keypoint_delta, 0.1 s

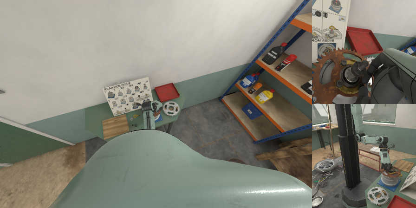R -13 847 461, -5 100 -7, 53 9 84, 1, tips 22 40 129, 25 68 131, 8 53 77, -13 49 69. Base. Head -14 58. Camera 993, 0 84 53, 100 0 0

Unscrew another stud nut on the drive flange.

R501499498488500503504501501t500498500i499504500m500500504r500500504 B500500500
